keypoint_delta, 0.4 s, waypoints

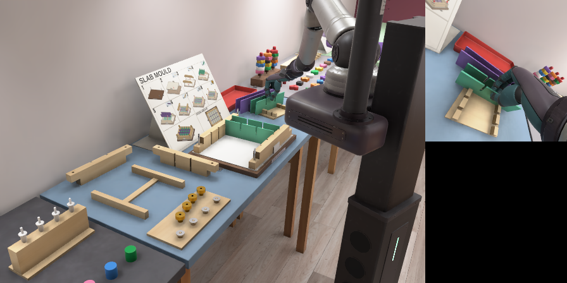R 261 605 1706, -12 98 12, -69 -17 70, 0, tips 14 39 125, 21 54 125, 3 54 124, -9 40 66, -22 39 60. Base. Camera 1524, 0 44 90, 100 -1 0

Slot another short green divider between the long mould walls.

R500446500498499503504501497t500507498i499496498m501495498r500500500l500500500 B500500500
